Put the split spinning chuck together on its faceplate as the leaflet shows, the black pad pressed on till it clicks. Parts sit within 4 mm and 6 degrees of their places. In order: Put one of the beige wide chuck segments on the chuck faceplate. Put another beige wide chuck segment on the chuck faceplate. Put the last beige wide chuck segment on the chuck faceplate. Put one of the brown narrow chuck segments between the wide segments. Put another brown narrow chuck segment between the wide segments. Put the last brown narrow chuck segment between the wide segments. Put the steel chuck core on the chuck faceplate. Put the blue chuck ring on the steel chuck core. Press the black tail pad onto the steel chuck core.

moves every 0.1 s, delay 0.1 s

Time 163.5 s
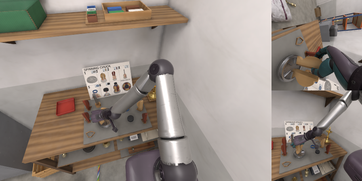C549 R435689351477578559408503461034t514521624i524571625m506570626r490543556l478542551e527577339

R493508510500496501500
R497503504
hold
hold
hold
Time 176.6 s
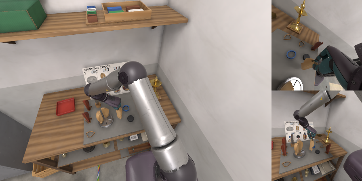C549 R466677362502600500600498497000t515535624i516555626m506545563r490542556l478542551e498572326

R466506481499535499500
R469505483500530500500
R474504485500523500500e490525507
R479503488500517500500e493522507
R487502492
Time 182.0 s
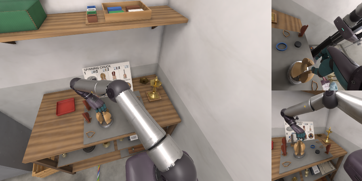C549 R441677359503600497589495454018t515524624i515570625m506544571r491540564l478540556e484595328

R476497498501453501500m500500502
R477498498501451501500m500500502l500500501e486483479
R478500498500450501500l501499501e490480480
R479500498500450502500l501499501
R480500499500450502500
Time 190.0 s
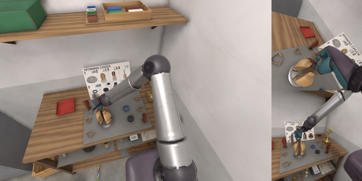C549 R436683364496600503422495563000t515535624i516555626m507545563r490543556l478542551e520568333

R502506499t503510497
R502506499
R502505499
hold
hold
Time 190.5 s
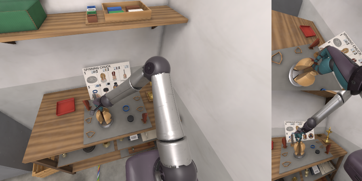C549 R436686364496600503422495563000t515535624i516555626m507545563r490543556l478542551e521571335

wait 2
Rt501505499i501494498
R501498499t501500500i500499500
R501496499t500498500i500502500
R501494499t500496500i499504500
R501491499t500490500i499513499m500500502r500499502l500499501
R501487499t500490500i499514499m500497504r501497503l500500503
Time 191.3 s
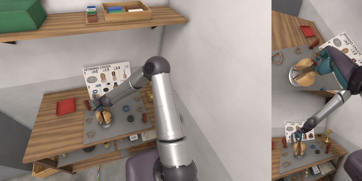C549 R436685364496600503422495563006t515531624i516558626m507545563r490543556l478542551e521571335

R501482499t500495500i500509500m500500505r500498506l500499504
R499478501500501500500i500503500m500500504r500499504
R487478508499505500500m500500506r500500503l501498504e477482480
R471481518499510499500m500500502r500500502e464492482
R451488530498519498500m500500502r500500502l501499503
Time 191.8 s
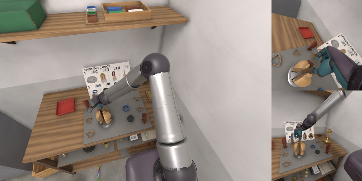C549 R434678365496600502424496565017t515524624i515570625m507543571r490540562l478540557e518564330

R436495538498527497500m500500502r500500502
R429502541496532497500r500500502l500500502
R429506540496533497500m499500502r500500502
R438510536496528497500m499500502
R448512529497522498500
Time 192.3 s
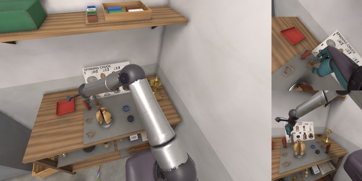C549 R410677380500600499451501587017t515524624i515570625m506543573r490540566l478539560e499576329

R465516520498515499500
R480518512
R492514506
R498508502501502500500
hold
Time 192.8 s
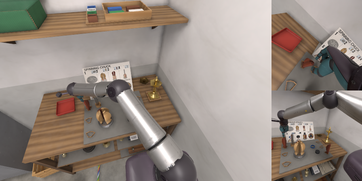C549 R398683387501600496466504594017t515524624i515570625m506543574r490540566l478539560e485595329

hold
hold
R501507500t500505500i500496500
R501514500
R501519500t500505500i500495500
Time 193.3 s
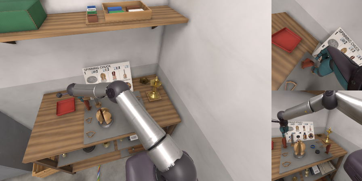C549 R398685387501600497466504594014t515527624i515568625m506543574r490540566l478539560e484596329

R501519499t500504500i500495500
R501514498t500504500i500495500
Rt500504500i500495500
Rt500504500i500495500
Rt499504500i500495500
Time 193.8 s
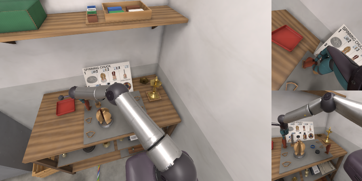C549 R398691387501600497466504594004t515533624i516561626m506543574r490540566l478539560e483600329

Rt500504500i501495500
Rt500505500i501494500
Rt501504499i501496499l501500499
Rt501508497i501492497m501500497r500501498l501500498
Rt501512495i502489495r500500497l501500497
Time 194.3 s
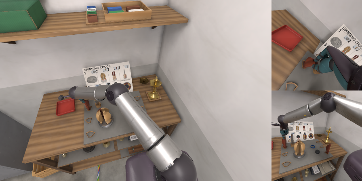C549 R398691387501600497466503594000t515536625i516557626m506543574r490540566l479539559e483600329

Rt501511496m500500497r500500497
Rt501512496i502488496m500500497r500500497l501500497
Rm500500497r500500497
Rm500500497r500500497l500500498
Rm500500497r500500497l500500498
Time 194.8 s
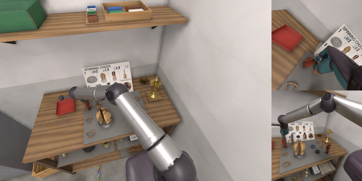C549 R398691387501600497466503594000t515537624i517557626m506543569r490540561l479539555e483600329

R502497499
R502491499m500500497r500501498l500501498
R502484499
R501474499500502501500
R502465499500505501500m500501498r499501498l500501499
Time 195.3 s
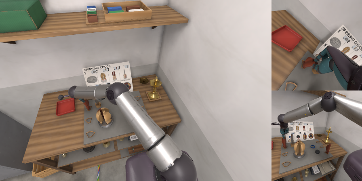C549 R398688387501600497466503594000t515537624i517557626m506544565r490541558l479540552e483599329

R504450498501512501500
R511437497501520500500e499466486
R528433495501529500500t502512496i501487495m500501499r500502499l500501499e505454483
R548439492501536500500
R568457490502541500500
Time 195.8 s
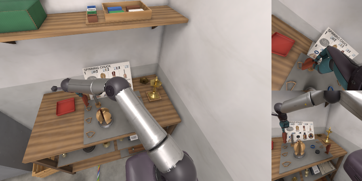C549 R402669386500600498487502599000t515537624i516557626m506545563r490542556l478542551e484588326

R581474489502544499500
R587488488502546499500
R589496487502547498500
R590501486502547498500e519475493
R588506484501546498500e517480495
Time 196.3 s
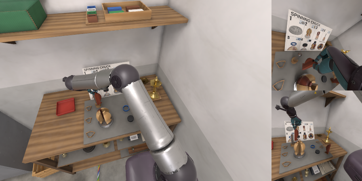C549 R431661383499600500544500590000t515537624i516557626m506545563r490543556l478542551e493570321

R578520479501543498500
R563534474501539498500
R540544472500532498500
R520546473500525498500
R507540478500517498500
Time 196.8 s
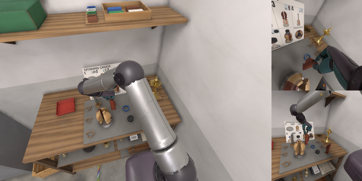C549 R456671375501600502583498556000t515537624i516557626m506545563r490543556l478542551e497566321

R501531483500511499500
R500519489
R501509494500503500500
hold
hold
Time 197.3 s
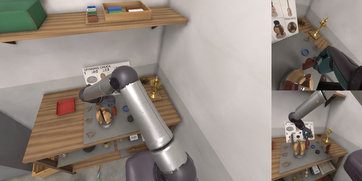C549 R456681369502600502589497545000t515537624i516557626m506545563r490543556l478542551e492573323

hold
R493499495
R485498491
R476498487t503511497
R472499485501500499500
R475502486
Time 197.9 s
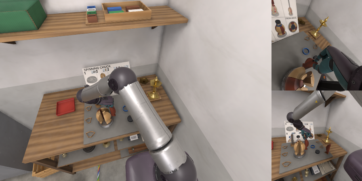C549 R453681368503600501589497545000t515537624i516557626m506545562r490543556l478542551e490574322

R480505488
R488504492
hold
R499500498
hold
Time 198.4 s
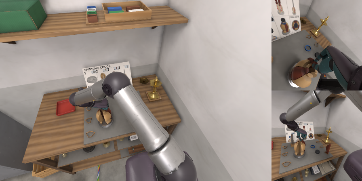C549 R445682364504600502589496545000t516537624i516556626m506545562r490543556l478542551e485578321

hold
R500499499
R499501498
R498502498t501512496
R499504498
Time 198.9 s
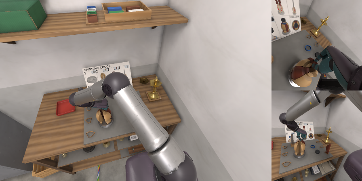C549 R445682364503600502589496545000t516537624i516556626m506545562r490543556l478542551e485578321

R499505498
R500506498
R501506498
R501506499
R501505499
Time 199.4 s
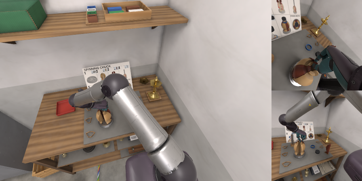C549 R444684363503600502589496545000t516537624i516556626m506545562r490543556l478542551e484580321

hold
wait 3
Rt501506498i501494498
R501498499t501500500i500499500
R501496499t500498500i500502500
R501494499t500496500i500504500
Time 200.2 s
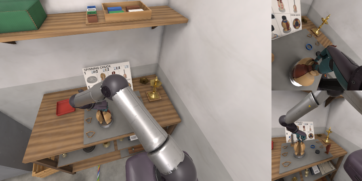C549 R444686363503600502589496545000t516536624i516557626m506545563r490543556l478542551e483581322

R501491499t500490500i499510499m500500502r500499502l500499501
R501488499t500489500i499512500m500498506r500497503l501497503e500494496
R502484499t499493500i499508500m500499504r500498506l500499504e502491495
R504481499t500497500m500499507r500499504l500499503e504488495
R513479498500497501500l500501504e511480496
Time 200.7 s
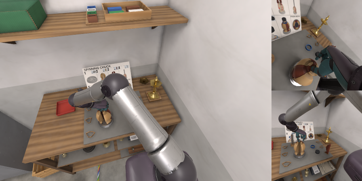C549 R444683363503600502589496545017t515525625i515569626m507544567r490540559l478540554e484579321

R525479497500493501500m500500505r500500502l501499504
R545484496499485501500i500499500l501499504
R563490495499477501500m500500502r500500502
R576496494499468501500r500500502
R584500493498462502500r500500502
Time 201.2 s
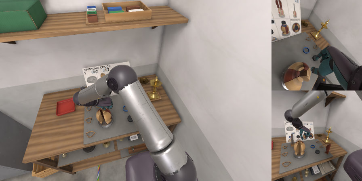C549 R454676363502600502583497555018t515524625i515570626m507544573r490540563l479539559e493567319

R587502492498458501500r500500502
R587503491497455501500
R583504490497457501500
R579504489496459500500
R575504489497463500500
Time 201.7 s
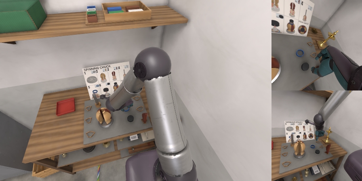C549 R486677362500600501543499590018t515524625i515569626m507543574r490540566l479539560e515549312

R573505489497466500500
R567507490497472500500
R558510491497478500500
R543512493498484500500
R528515495
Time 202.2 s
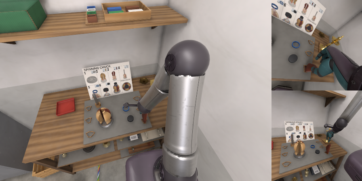C549 R512679359500600497501503600018t515524625i515569626m507543574r490540566l479539560e534544309

R515514497
hold
hold
hold
hold
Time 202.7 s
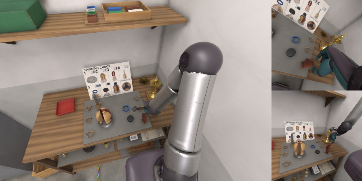C549 R519684357500600496493504600018t515524625i515569626m507543574r490540566l479539560e544547314

R501501499t500502500i500497500
R501507499t500506500i500494500
R501515499501499500500i500493500
R501520499t500505500i501493500
R501520499t500505500i501493500
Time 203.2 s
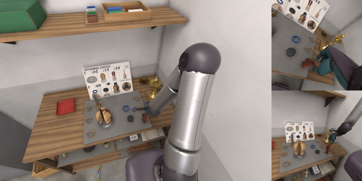C549 R519686358500600496492504600009t515529625i515563626m507543574r490540566l479539560e544549316

R501514498t500505500i501493500
Rt500505500i501493500
R500503498t500505500i501493500
Rt500503499i501496498
Rt500507498i501492497m500500499r500500499l500500499
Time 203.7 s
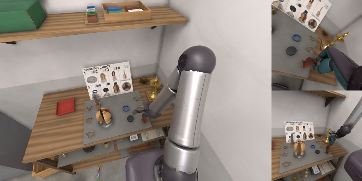C549 R519691357500600497492503600000t515534625i516556627m507543574r490540566l479539560e546554321

Rt501512496i501490496m500500497r500500497l501500497
Rt501515495i501491496
Rt501514495i501492496m500500497r500500497l501501497
Ri502492496m500500497r500500497l501500497
Rt502514496i502492496m500500497l500500498
Ri501493497m500500497r500500497l500500498
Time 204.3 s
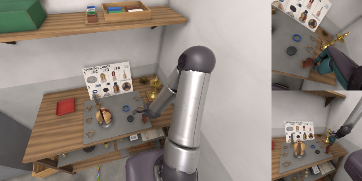C549 R519691357500600497492503600000t515532625i517552626m507544570r490540562l479540556e546554321

hold
R501498499i501493497m500500497r500501497l500501498
R501493499
R500487499i501493497m500500497l500501498
R495481497500497500500i501493497m500501498r499501499
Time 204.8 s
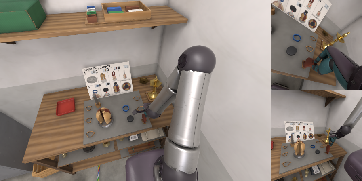C549 R519691357500600497492503600001t515532625i517552626m507544565r490541558l479540553e546553321

R489479495500492500500
R477482491500483500500
R467486488501474500500i501494497m500501499r500501499l500501499
R459491485501465501500
R457494484501460501500e521505502
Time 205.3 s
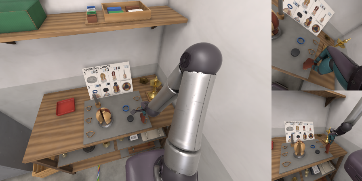C549 R514684356501600497478503598001t515532625i517552626m507545563r490542557l478541551e545548315

R458496484501457501500e527510506
R460496485501456501500e531514509
R462497486501456501500e534518512
R463497486501456501500
R465498487501456502500
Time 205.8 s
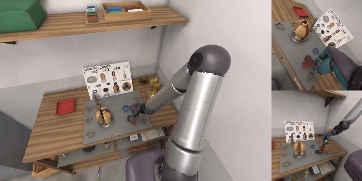C549 R498683350502600499431502572002t515532625i517552626m507545562r490542556l478542551e553551316

R466497487500455502500
R467497488500455502500
R468497489500455502500
R468498489500456502500
R468498489500456502500
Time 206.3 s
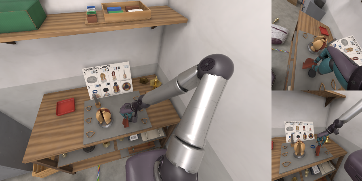C549 R484682345501600500402501521001t515532625i517552626m507545562r490542556l478542551e565563324

R467498488500456501500
R467497488500456501500
R466497488500456501500t503515496i501494497r500501500
R466498489499456501500
R465498491499456501500
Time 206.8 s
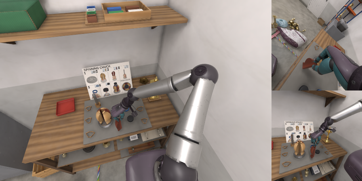C549 R471681341500600500407500463001t515532625i517552626m507545562r490542556l478542551e567581336

R463498492499456501500
R461498494499456501500
R459498496499456501500
R458498500499458500500
R459498504499460500500
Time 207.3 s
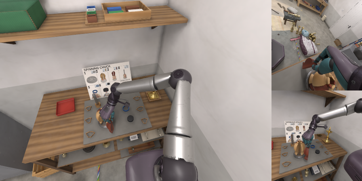C549 R457681338499600499443498418001t516533625i516552626m507545562r490543556l478542551e549595346

R462498507499466500500
R466499509500471500500
R472499508500478500500
R478499507500483500500
R486499504
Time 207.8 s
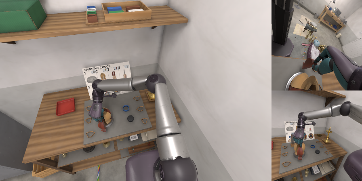C549 R443681341499600497485497401001t516533625i516552626m507545562r490543556l478542551e524603348

R493499502
hold
hold
hold
R503495497502500501500
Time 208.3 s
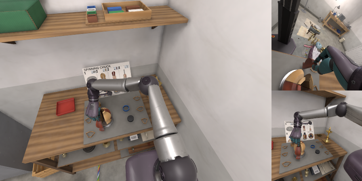C549 R439681342500600497494497400001t516533625i516552626m507545562r490543556l478542551e518605347

R505491496502501501500
R505490496502501501500
R504493497
hold
hold
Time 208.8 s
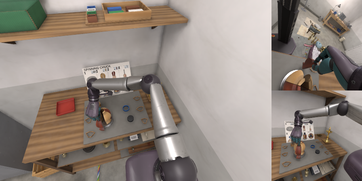C549 R440679342499600499493499400001t516533625i516552626m507545562r490543556l478542551e520603347

hold
R502499507501500500500
R503498517
R503499527502500500500
R504500532502500500500
R503503530
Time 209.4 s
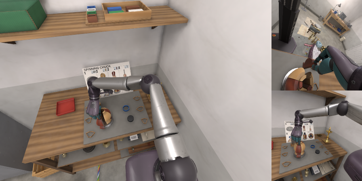C549 R440678346499600500493500400001t516533625i516552626m507545562r490543556l478542551e519603347

R503505524
hold
R502502507
hold
R502499500501500500500
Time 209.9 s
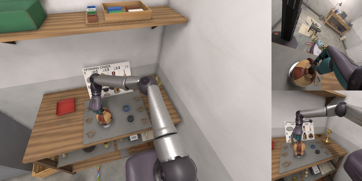C549 R441680354499600501493501400001t516533625i516552626m507545562r490543556l478542551e517605347

hold
hold
R501499499
R501500501
R501502502
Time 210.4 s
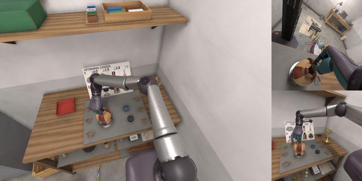C549 R441680355499600502493502400001t516533625i516552626m507545562r490543556l478542551e517605347

R501504503
R501505502
R501505500
R501506499
R501506499
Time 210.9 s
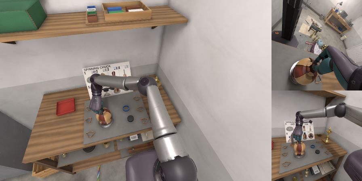C549 R441682356499600502493502400001t516533625i516552626m507545562r490543556l478542551e516606347

R501506500
hold
hold
hold
hold
Rt501508498i500497499
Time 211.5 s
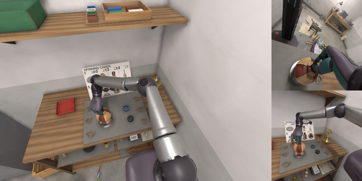C549 R441684356499600502493502400001t516533625i516552626m507545562r490543556l478542551e516608347

R502498499t501500500i500501500
R502497499t500498500i500502501
R501494499t500496500i499504501
R501491499t500492499i498517501m500499503r500499502l500499501
R501488499t500480499i498527500m500499506r500500504l501498505
R501484499t499486499i499521498m500499504r500499504l500499504e502497500
